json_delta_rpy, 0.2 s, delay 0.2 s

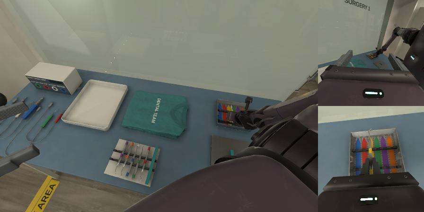R 313 -645 908, 46 -46 -76, -71 -71 0, 9. L 364 88 1370, 8 -99 -7, -99 -9 7, 110. Base. Camera 118 -42 1608, 53 -33 -78, -53 -85 0

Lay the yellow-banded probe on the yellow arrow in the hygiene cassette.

{"right": {"position": {"x": 0.0, "y": 0.0, "z": -9.0}, "grip": 0.06}, "left": {"position": {"x": 0.0, "y": -0.4, "z": 0.0}}}
